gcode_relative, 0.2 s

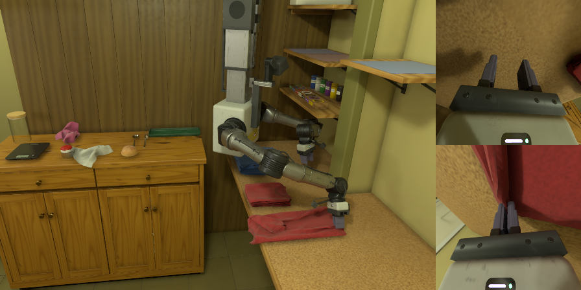R 624 -357 31, 24 -39 -89, -47 75 -46, 4. L 404 52 124, 21 1 -98, -44 -89 -10, 40. Base. Camera 606 -1630 891, -37 84 -39, 91 41 2

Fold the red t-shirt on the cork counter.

T1 G91 G1 X-1.6 Y3.9 Z-3.9 A-3.0 B-2.2 C0.1 S0.0
